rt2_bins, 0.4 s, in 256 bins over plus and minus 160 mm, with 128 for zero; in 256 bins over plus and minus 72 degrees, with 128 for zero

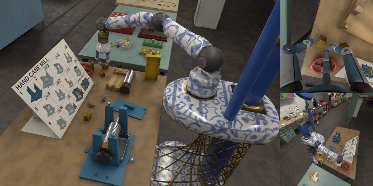R 624 -241 54, -1 1 -100, 10 99 1, 30, tips 0 -45 147, 10 6 147, -10 6 147. Base. Camera 247 861 807, 9 -76 -65, -98 -19 8

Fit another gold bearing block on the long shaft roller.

0 128 128 113 128 128 128 201 128 128 128 128 128 128 128 128 128 128 128 128
